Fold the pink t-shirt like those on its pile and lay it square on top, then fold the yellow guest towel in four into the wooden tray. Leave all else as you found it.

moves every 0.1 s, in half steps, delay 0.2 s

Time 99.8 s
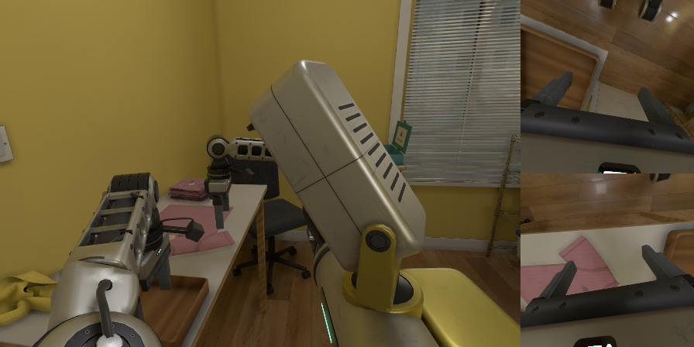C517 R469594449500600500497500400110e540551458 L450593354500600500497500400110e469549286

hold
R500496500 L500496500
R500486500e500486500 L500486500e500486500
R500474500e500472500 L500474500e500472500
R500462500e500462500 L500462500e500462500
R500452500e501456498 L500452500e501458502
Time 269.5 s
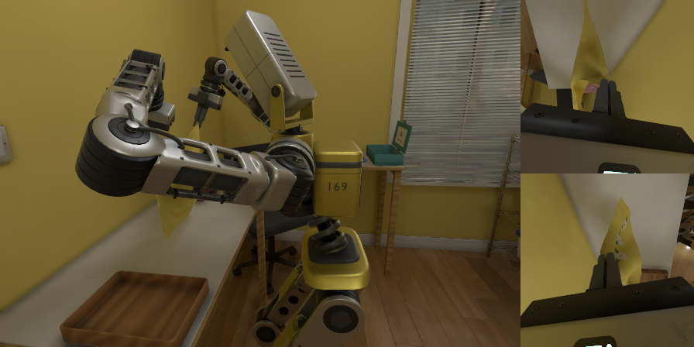C517 R442533513461592494590537478002e502524560 L428533434471580553405467498001e454519341

hold
hold
hold
hold
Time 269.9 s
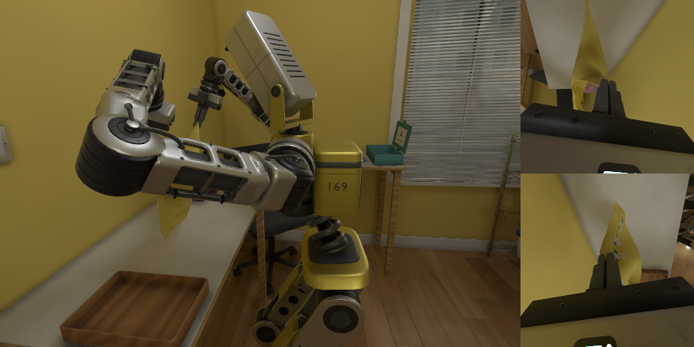C517 R442533513461592494590537478002e502524560 L428533434471580553405467498001e454519341

hold
hold
hold
hold
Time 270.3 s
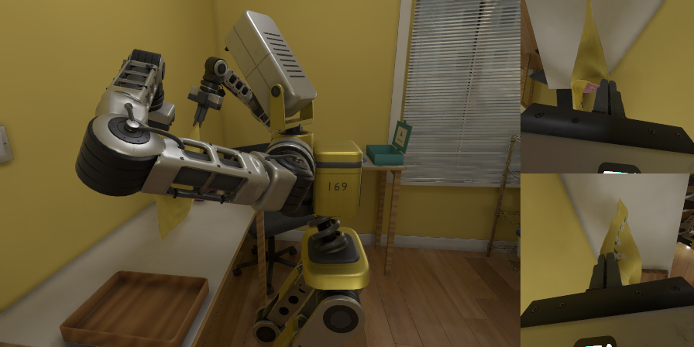C517 R442533513461592494590537478002e502524560 L428533434471580553405467498001e454519341

hold
hold
hold
hold
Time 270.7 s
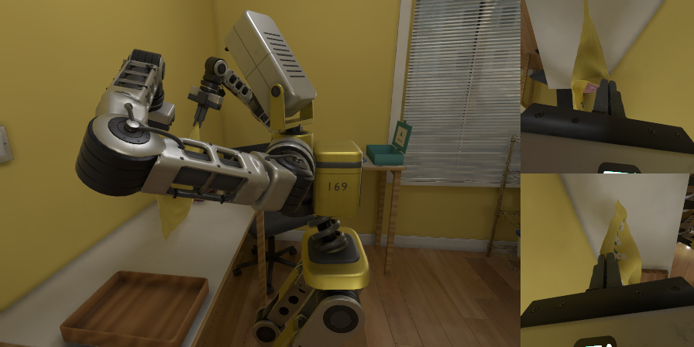C517 R442533513461592494590537478002e502524560 L428533434471580553405467498001e454519341

hold
hold
hold
hold
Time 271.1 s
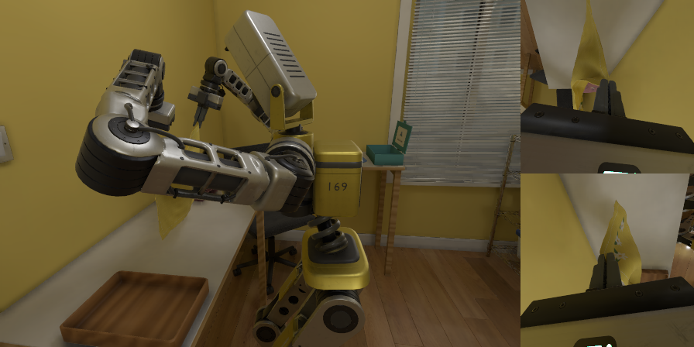C517 R442533513461592494590537478002e502524560 L428533434471580553405467498001e454519341

hold
hold
hold
hold
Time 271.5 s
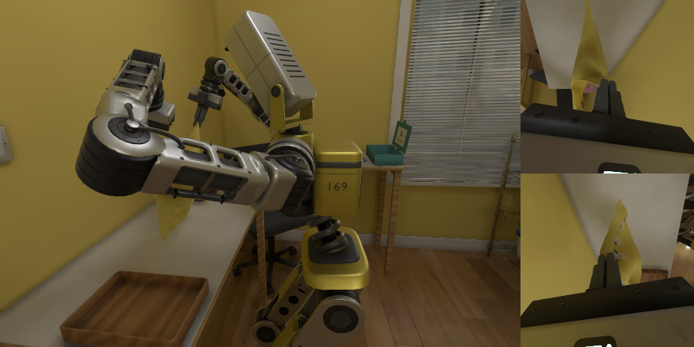C517 R442533513461592494590537478002e502524560 L428533434471580553405467498001e454519341

hold
hold
hold
hold
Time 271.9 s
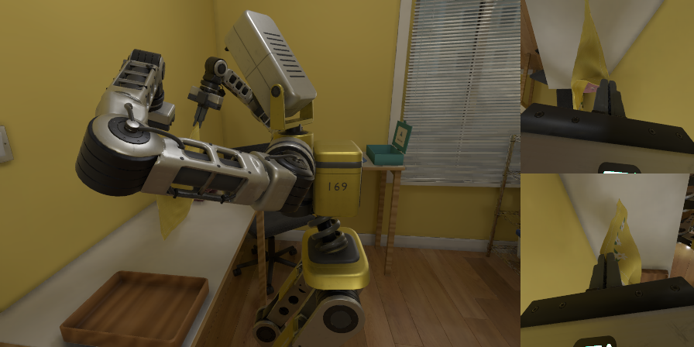C517 R442533513461592494590537478002e502524560 L428533434471580553405467498001e454519341

hold
hold
hold
hold
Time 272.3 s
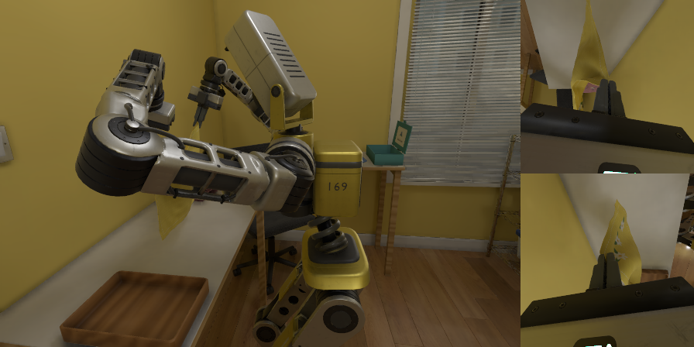C517 R442533513461592494590537478002e502524560 L428533434471580553405467498001e454519341

hold
hold
hold
hold
hold
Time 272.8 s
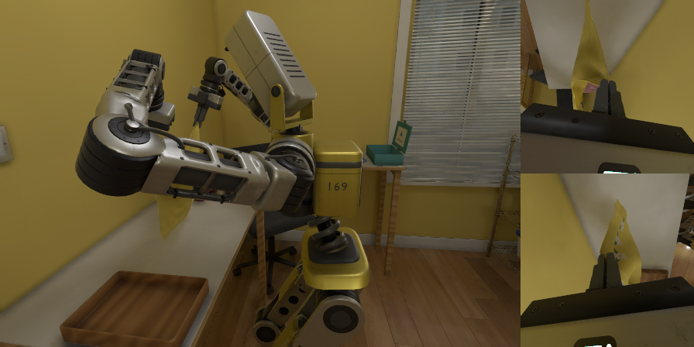C517 R442533513461592494590537478002e502524560 L428533434471580553405467498001e454519341

hold
hold
R503506505 L501504496
R507512510 L502508492
R511512512 L505510489
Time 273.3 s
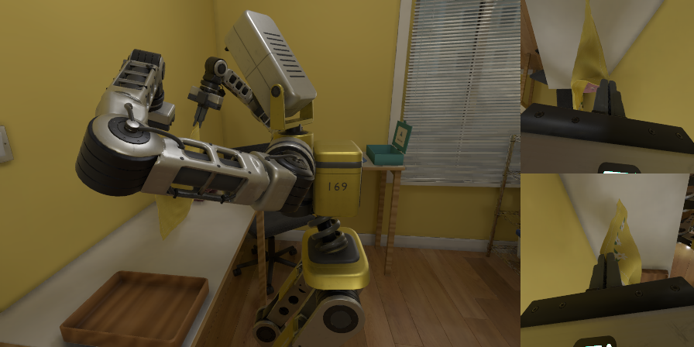C517 R442533513461592494590537478002e503525561 L428533434471580553405467498001e454520341

R509512511 L505510489
R509514511 L505510489
R509514513 L505508489
R509514513 L505508489
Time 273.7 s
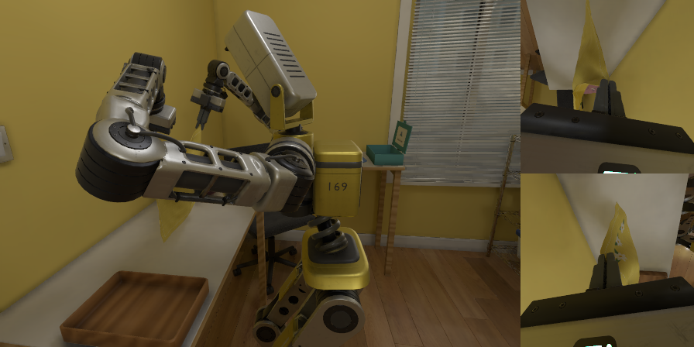C517 R444536516461592494590537478002e506527562 L429535432471580553406467498001e455521338

R509512511 L505510491
R511512513 L505510491
R509512511 L505508491
R507508506 L504504493
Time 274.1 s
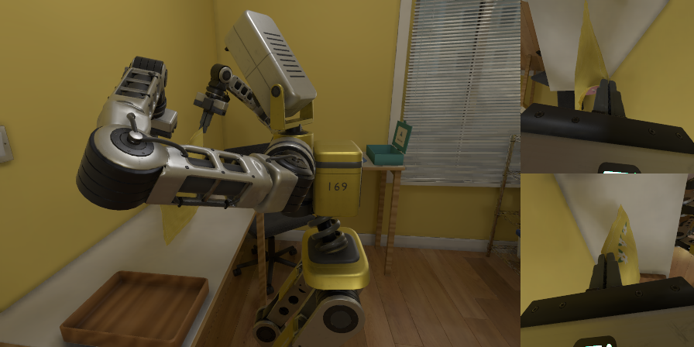C517 R446540519461592494590537478002e510530564 L430537429471580553406467498001e457523336

hold
hold
hold
hold
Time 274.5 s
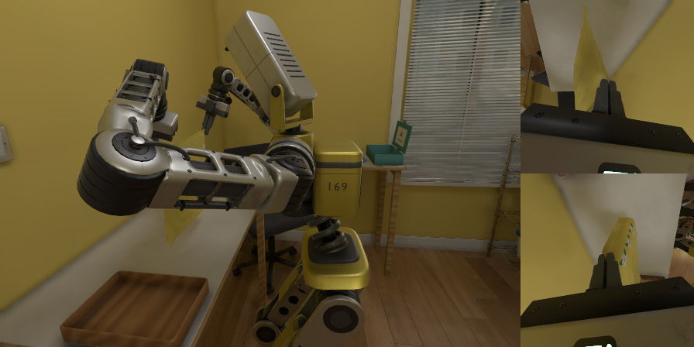C517 R447541520461592494590537478002e511531564 L430538429471580553405467498001e457523335

hold
hold
hold
hold
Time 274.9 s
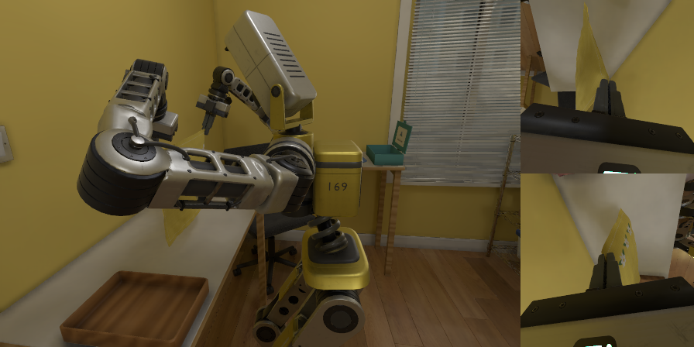C517 R447541520461592494590537478002e511531564 L430538429471580553405467498001e457523335

hold
hold
hold
hold
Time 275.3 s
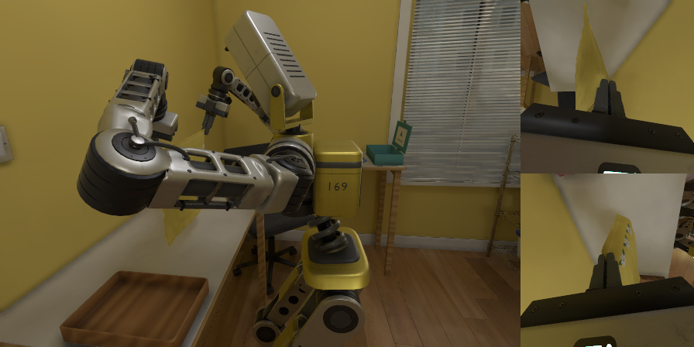C517 R447541520461592494590537478002e511531564 L430538429471580553405467498001e457523335

hold
hold
hold
hold
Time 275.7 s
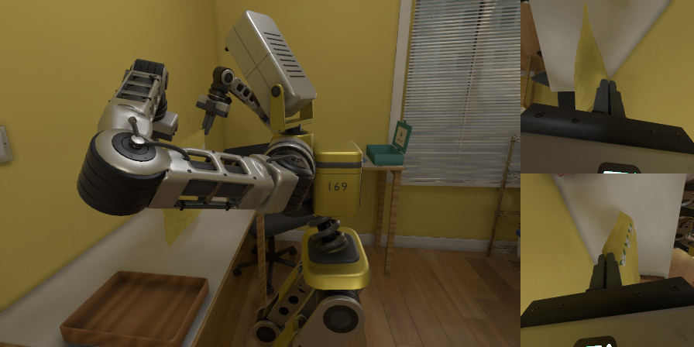C517 R447541520461592494590537478002e511531564 L430538429471580553405467498001e457523335

hold
hold
hold
hold
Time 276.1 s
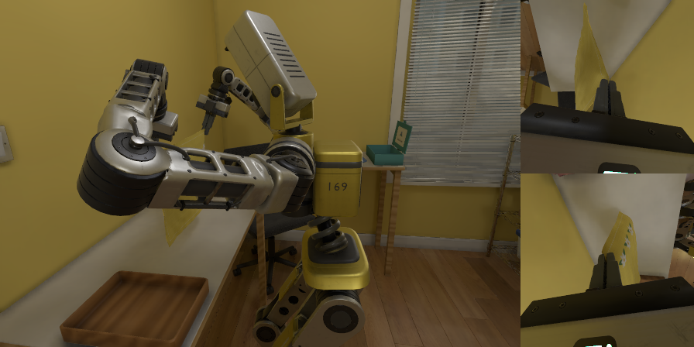C517 R447541520461592494590537478002e511531564 L430538429471580553405467498001e457523335

hold
hold
R516510511502500499500 L516510509498504499500
R534522520503498497500 L534520518496508499500
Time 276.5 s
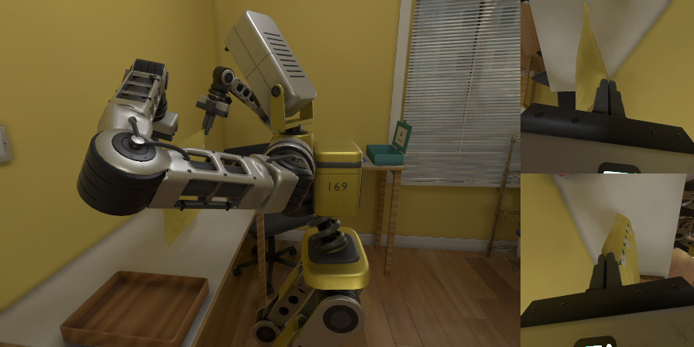C517 R447541520461592494590537478002e511531564 L430538429471580553405467498001e457523335

R540526522501498496500 L538524521496510499500e495494509
R532524519501498496500 L532524519496510499500
R524524517504498495500 L526526518496508499500
R522526517 L522526517496508499500
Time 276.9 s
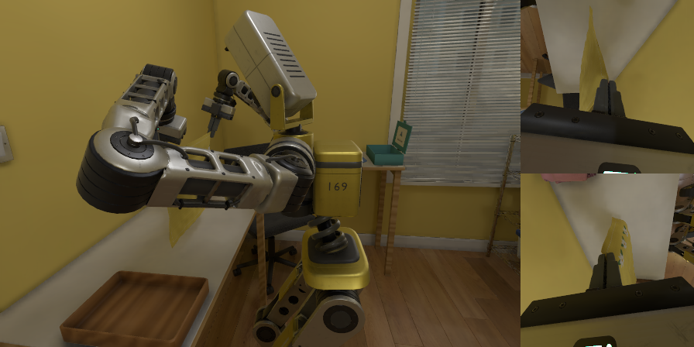C517 R453545524463593495591535480002e519535566 L437542432475581552405468504001e456523337

R518526516501498496500 L517524513496510499500
R513524514502498494500 L514524510496510499500
R508524509504498495500 L509524507496510499500
R505524505503498497500 L503526505496510499500
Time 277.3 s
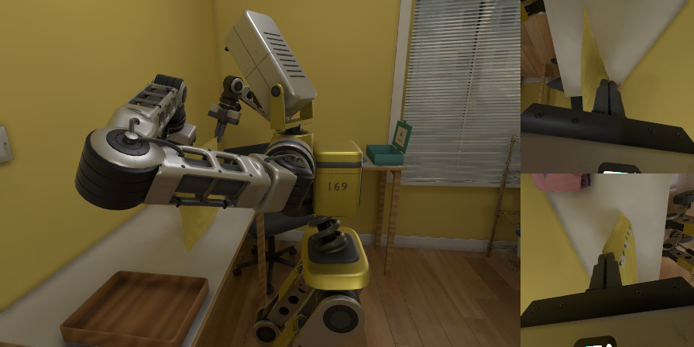C517 R458550527466594496593533482002e524538567 L441548436479583552406469512001e454524339

R499524504501500496500 L499526504497506497500
R491526502500500494500 L493524502499502496500
R485526502498500493500 L485524502500500494500
R480524505498500493500 L479524502498500493500
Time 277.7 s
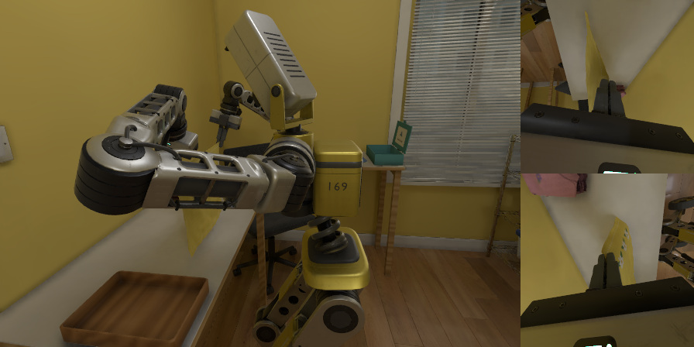C517 R458556528469595497594530483002e525539567 L441553437483584551406471517001e452526339

R477524506500500494500 L476526506498500493500
R476524506500500494500 L476526506499500496500
R474524505499500496500 L474524503499500496500
R474526505499500496500 L474524505499500496500e495506505
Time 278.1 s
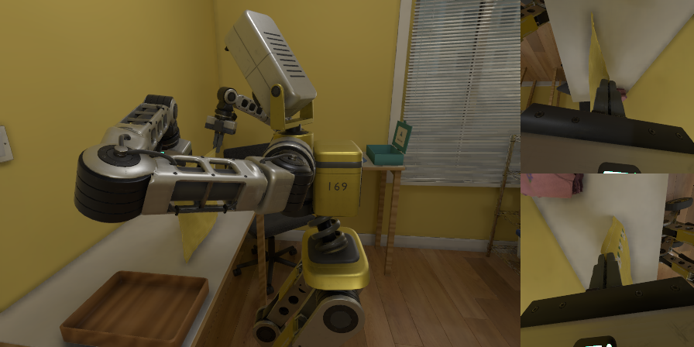C517 R453562529475597496595524483002e521539567 L436559438487586550405476517001e450530341

R471526506499500496500 L471526506499500496500
R469526506 L469526506499500496500
R467526507499500496500e478492496 L467526505499500496500
R465526507e476490495 L465526507499500496500
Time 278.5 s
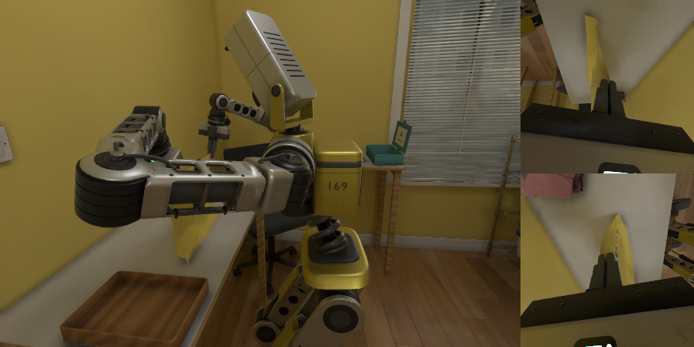C517 R446568530478597495596521483002e517539567 L430565439490586550404479518001e449532342

R463524506499500498500e474500497 L463526506499500496500
R464526509499500496500e470502496 L463526506499500496500
R464526509499500496500 L464526509499500496500
R465524507499500496500 L465526507499500496500
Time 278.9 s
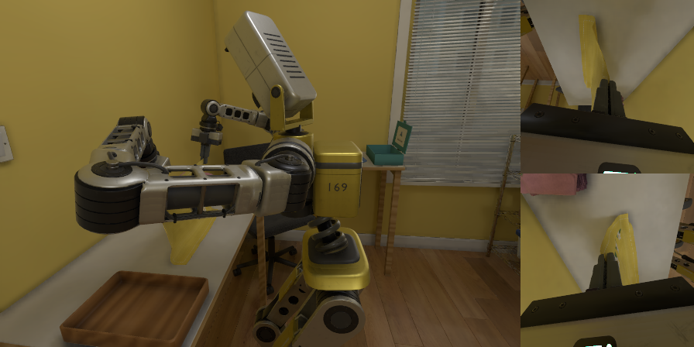C517 R440573532481598495597518482002e511538566 L423570440493587549403482518001e446535345

R465522507499500496500 L465524507499498496500
R467522507 L467522505497498495500
R469522506501500498500 L469520506
R471522506 L471520506
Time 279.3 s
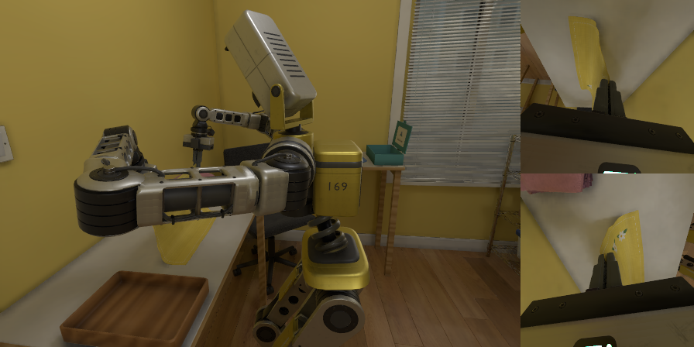C517 R432578533485599494597514483002e504539564 L415576442496587549403486517001e444538349

R471520506499500498500 L471522506501500498500
R471520506 L472520504
R471520506501500498500 L472520504
R472520504 L472520504498500499500
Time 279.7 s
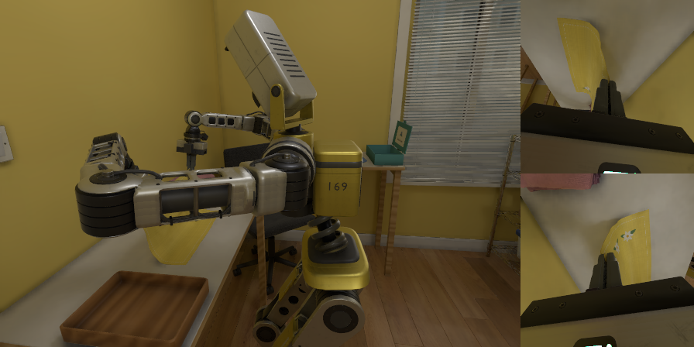C517 R425583534486599493598512482002e499540562 L408580443498587548402488518001e442541353

R472518504501500498500 L472518504499500498500
R473518507 L473518507
R474518505 L473518507501500498500e492504521
R474518505498500499500 L474518505e492502521
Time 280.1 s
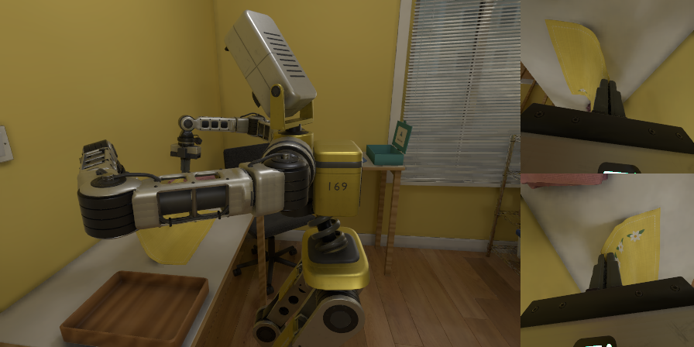C517 R418588535488599494598511483002e493541560 L401585444499588548402489518001e440543357

R476518506499500498500 L474518503499500498500
R476518506 L476518504
R476514506501502498500 L476514506
R478514504 L478512504
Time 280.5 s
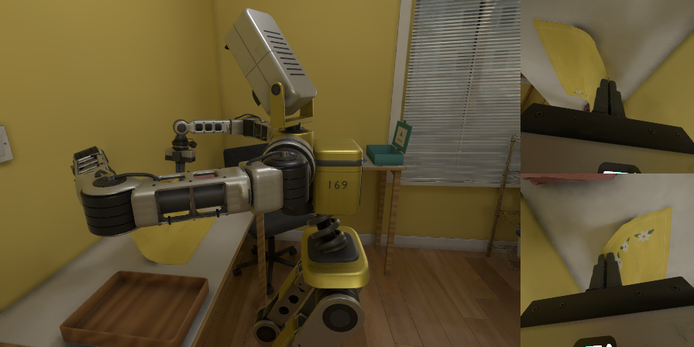C517 R413591536489599493598509483002e488541557 L396589445501588548402491518001e439545361

R487508502 L487508502
R496502501 L496504501
hold
L500500500501500498500
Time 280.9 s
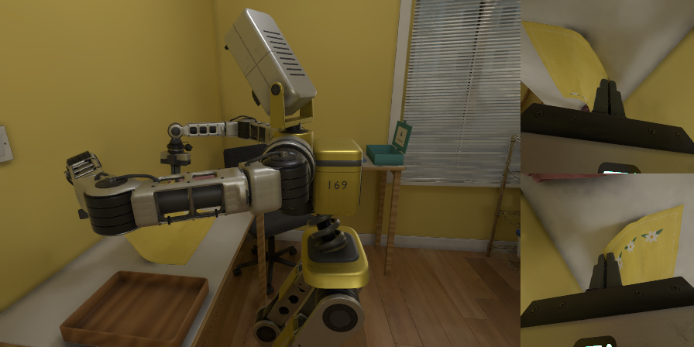C517 R409594537490599493598508482002e485542555 L393591446501588548402491518001e438546364

hold
hold
hold
hold
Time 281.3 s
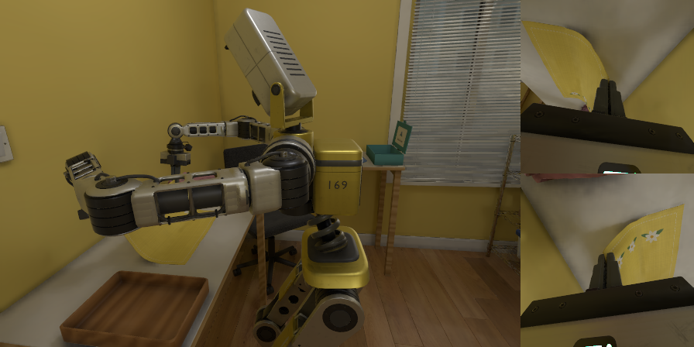C517 R409594537490599493598509482002e485542555 L393591446501588548402491518001e438546364

R508500500499498502500 L511500497499498502500
R517502499501496504500 L524502496498496506500
R521504500500496506500 L530502496498496506500
R521504500500498506500 L528504496498498506500
R521506500501498504500 L526508495498498506500
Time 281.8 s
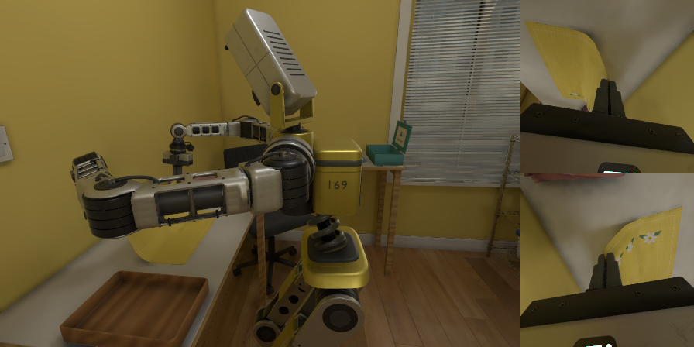C517 R412594537487599493598512484002e489542558 L397591445497588547402488516001e439546360

R521508498501496504500 L528508496498496506500
R521508498501496504500 L528508496498496506500e506492479
R523508498500498506500 L528510496498498506500e507490481
R523510498502500509500e535502514 L528512496498498508500
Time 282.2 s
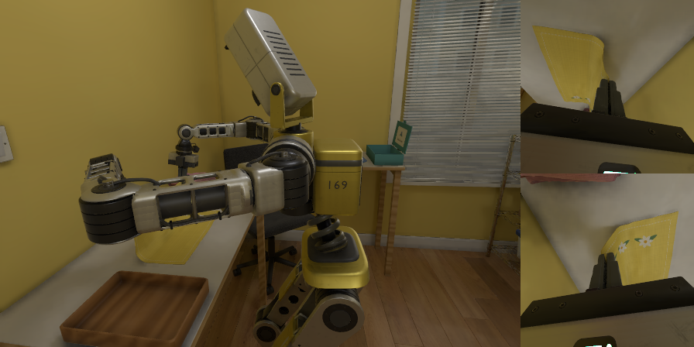C517 R417595537483598494598516486002e495543561 L403593445492588546402484514001e441545355

R525512499504500509500e536496512 L530514496497498510500
R525514499504500509500 L530514496499500510500
R528520498501500511500 L532520497499500510500
R528522498501500511500 L530522496497500512500
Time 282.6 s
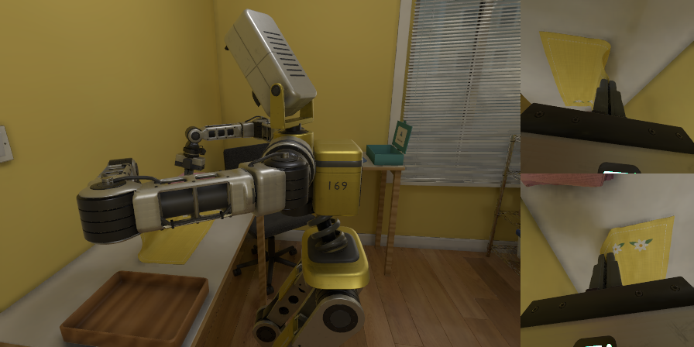C517 R422598536477597496596523487002e503544564 L410596444485588545403477513001e442544351

R530524498501500511500 L530526496497500510500
R528524498503500511500 L530526496497498510500
R528524498504500509500 L531526494497498512500
R525524499502500509500 L528526496499500512500
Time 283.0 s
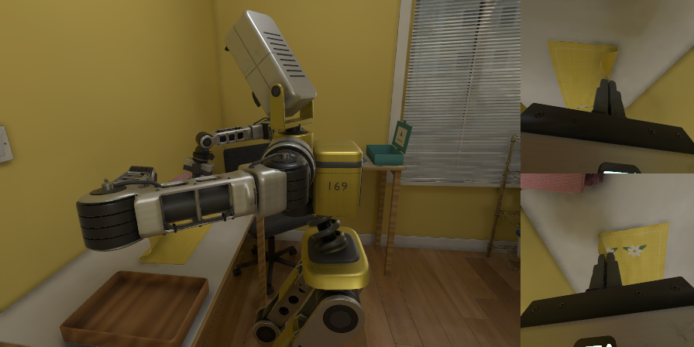C517 R429603536468595497594531487002e512546566 L416601443478587543406470512001e443545349

R523522498501500511500 L526526497499500512500
R523522498503500511500 L526524497497498512500
R521522498504500509500 L526524497497498510500
R521522498502500509500 L524524496497498510500
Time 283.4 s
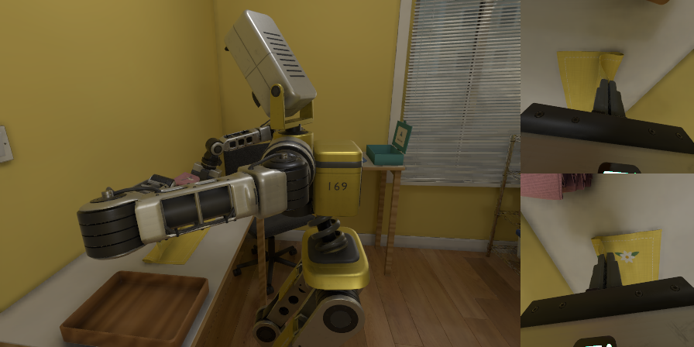C517 R434608535461592499591539488002e520547567 L422607443469586542409461512001e444548349

R520520497502500509500 L522524496497498510500
R520520497501500511500 L524524496497498512500
R519522499501502511500 L524524496497498512500
R518520501504502509500 L521522498497496510500
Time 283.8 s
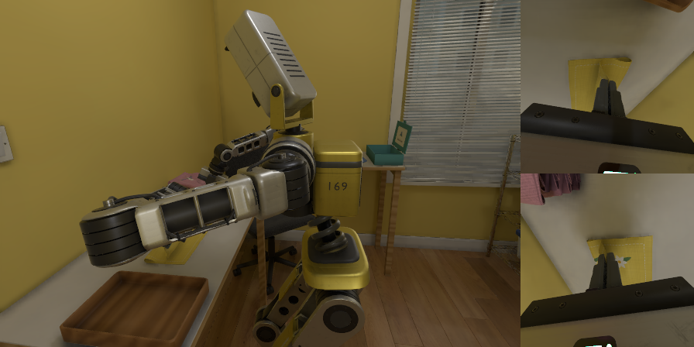C517 R439614535453588500588546488002e526547567 L428613442461583539412454512001e444552349

R517518499504500509500 L520522497497496510500
R515518498502500509500 L518520497497498512500
R515516500502500509500 L518518497497498512500
R513514499502500509500 L515516498496498507500
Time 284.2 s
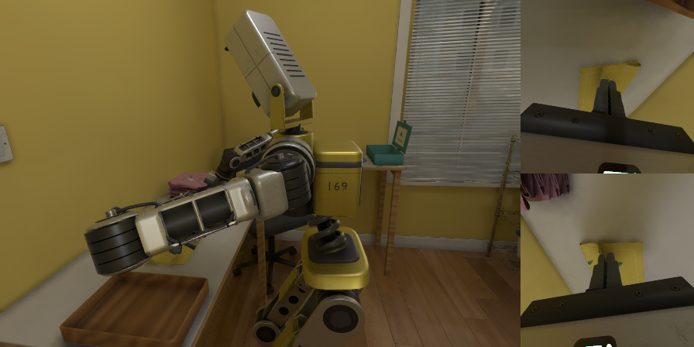C517 R442618535447585502584553488002e530547567 L432617441454581537416447511001e443558352

R513512499 L513512498496498505500
R511510499501500504500 L513510498498498506500
R511510497501500504500 L513510498498498506500e497508512
R511510499501500504500 L511508499498498506500
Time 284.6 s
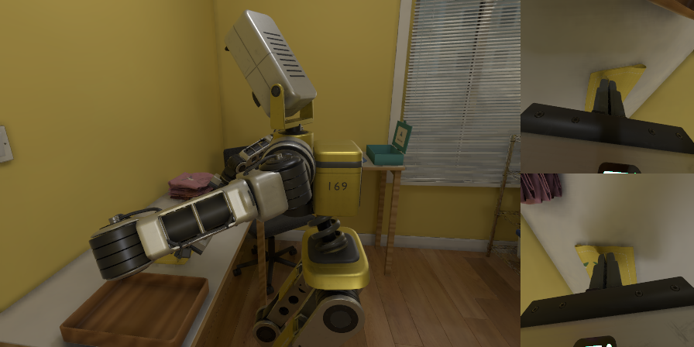C517 R445620534444583502582556489002e533547567 L435619441450579535418444511001e443561354

R508508500501500504500 L507506498498498506500
hold
L502502501
hold
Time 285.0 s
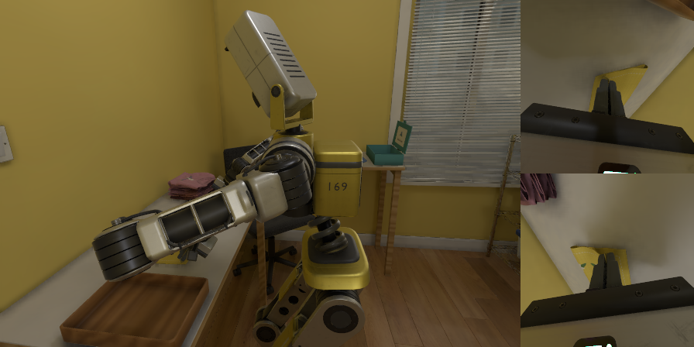C517 R446621534441581503580559489002e535547567 L437621441447578534420441511001e443562356

hold
hold
R502500501 L503500497
R504500499 L507500496498500499500
R506500500 L511502497
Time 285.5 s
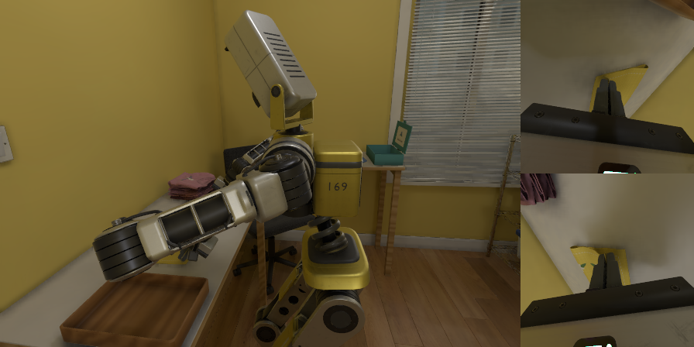C517 R447621534441581503580558489002e535547567 L437621441447578534420441511001e443563356

R506500500 L511500499
R506500500 L509500498
L509500498
R502500501
